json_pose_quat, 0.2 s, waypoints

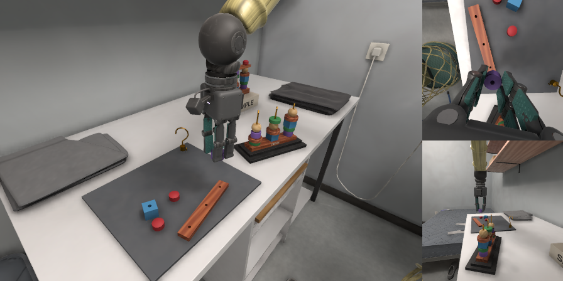R 656 18 917, 0 0 -100, 86 -51 0, 29. Camera 457 412 1204, 41 -75 -52, -87 -49 1
{"arm": {"position": [0.656, 0.018, 0.917], "rotation": [0.001, -0.870, -0.492, 0.000], "gripper": 0.029}}

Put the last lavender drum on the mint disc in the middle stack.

{"arm": {"position": [0.646, -0.034, 0.930], "rotation": [0.003, -0.873, -0.488, 0.003], "gripper": 0.018}}
